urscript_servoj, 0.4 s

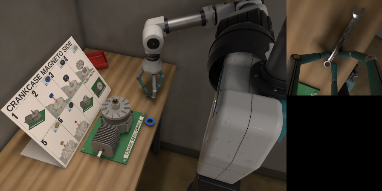R joints -30 74 10 113 -112 77 21, 309 -431 13, -1 -1 -100, -100 2 1, 27, tips 0 -20 200, 17 10 199, -17 10 199. Torso joints 433. Base. Camera 81 346 815, 23 -67 -71, -94 -33 0
servoj([-0.5227, 1.2965, 0.1793, 1.9707, -1.9513, 1.3462, 0.3727])
rq_move(215)
set_thumb([0.000, -0.020, 0.200])
set_index([0.017, 0.010, 0.199])
set_middle([-0.017, 0.010, 0.199])
set_torso([0.433])
set_base([0.000, 0.000, 0.0000])

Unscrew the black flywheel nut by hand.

servoj([-0.3641, 1.3614, 0.1107, 1.9743, -1.8659, 1.4167, 0.5656])
rq_move(216)
set_thumb([0.000, -0.019, 0.200])
set_index([0.016, 0.010, 0.200])
set_base([0.000, 0.000, 0.0002])
